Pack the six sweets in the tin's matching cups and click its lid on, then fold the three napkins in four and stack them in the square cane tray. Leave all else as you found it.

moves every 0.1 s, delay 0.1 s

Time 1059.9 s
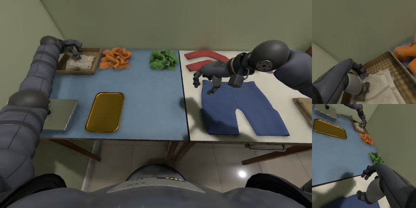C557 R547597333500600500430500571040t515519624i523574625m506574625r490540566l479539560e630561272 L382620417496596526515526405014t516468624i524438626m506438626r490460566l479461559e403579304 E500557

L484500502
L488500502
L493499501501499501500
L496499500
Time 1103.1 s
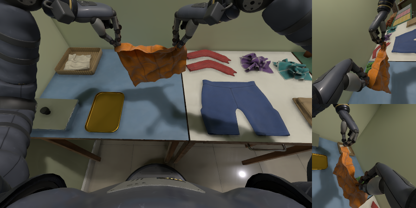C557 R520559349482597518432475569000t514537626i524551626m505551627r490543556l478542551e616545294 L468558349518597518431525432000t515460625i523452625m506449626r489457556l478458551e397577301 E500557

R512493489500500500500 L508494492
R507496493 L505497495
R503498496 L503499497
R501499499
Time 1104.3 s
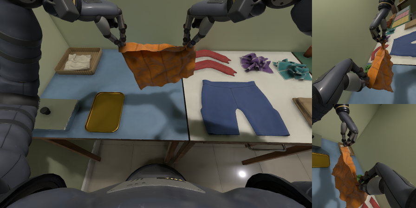C557 R525556345482597518432475569000t514537626i524551626m505551627r490543556l478542551e619544290 L472556346518597518431525432000t515460625i523452625m506450626r489457556l478458551e399576302 E500557

hold
hold
hold
hold
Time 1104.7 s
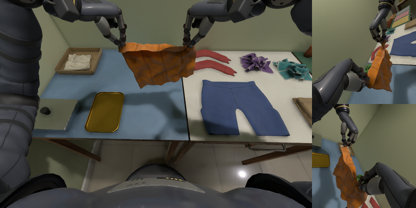C557 R525556345482597518432475569000t514537626i524551626m505551627r490543556l478542551e619544290 L472556346518597518431525432000t515460625i523452625m506450626r489457556l478458551e399576302 E500557

hold
hold
hold
hold
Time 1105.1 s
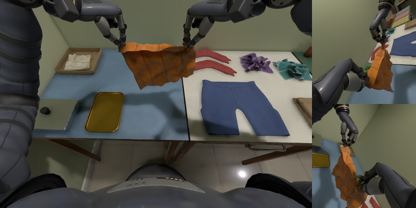C557 R525556345482597518432475569000t514537626i524551626m505551627r490543556l478542551e619544290 L472556346518597518431525432000t515460625i523452625m506450626r489457556l478458551e399576302 E500557

hold
hold
hold
hold
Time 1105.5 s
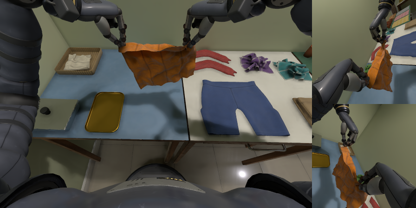C557 R525556345482597518432475569000t514537626i524551626m505551627r490543556l478542551e619544290 L472556346518597518431525432000t515460625i523452625m506450626r489457556l478458551e399576302 E500557

hold
hold
hold
R500501498 L500500498
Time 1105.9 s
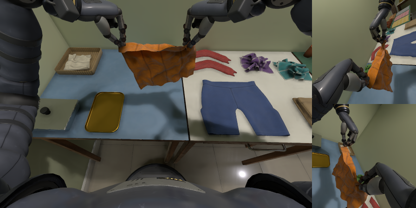C557 R525556345482597518432475569000t514537626i524551626m505551627r490543556l478542551e619544290 L472556346518597518431525432000t515460625i523452625m506450626r489457556l478458551e399576302 E500557

R500503496 L500501497
R499506493 L499502494
R499509490500501500500 L499503491
R499512488 L500504489
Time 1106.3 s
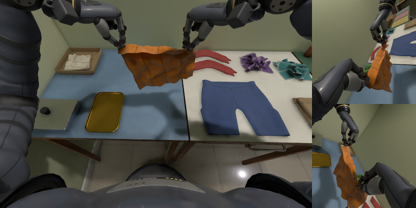C557 R525558342482597518432475569000t514537626i524551626m505551627r490543556l478542551e620545289 L472557343518597518431525432000t515460625i523452625m506450626r489457556l478458551e398577301 E500557

R499513487500501500500 L500505488
R498513486 L500505488
R498513485500501500500 L499504488
R499513486 L499504487
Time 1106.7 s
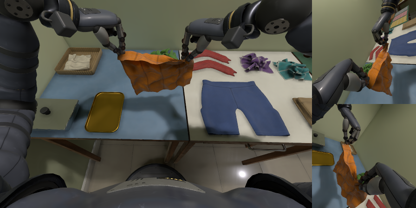C557 R524565335482597519434474570000t514537626i524551626m505551627r490543556l478542551e622547286 L471559337518597518431525432000t515460625i523452625m506450626r489457556l478458551e396579299 E500557

R498513486500501500500 L500505487
R498513486 L500505488
R499513486500501500500 L500505488
R499513486 L499505487
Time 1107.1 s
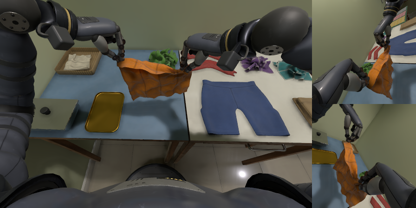C557 R523570330483597519435474571000t514537626i524551626m505551627r490543556l478542551e624549284 L471561332518597518431525432000t515460625i523452625m506450626r489457556l478458551e394580297 E500557

R498513486500501500500e504500495 L499504488
R498510488e503499496 L500503490
R499508491500501500500e501502498 L500503492
R500506494e500504499 L500502495
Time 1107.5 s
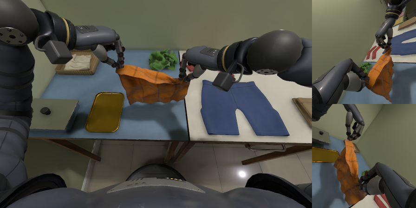C557 R523575325483597519436474572000t514537626i524551626m505551627r490543556l478542551e625550283 L471563328518597518431525432000t515460625i523452625m506450626r489457556l478458551e393582295 E500557

R500503497 L500501497
R500501499
hold
hold
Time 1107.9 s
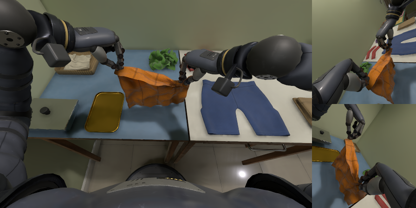C557 R523576324483597519436474572000t514537626i524551626m505551627r490543556l478542551e625551282 L471563327518597518431525432000t515460625i523452625m506450626r489457556l478458551e392582295 E500557

hold
hold
hold
hold
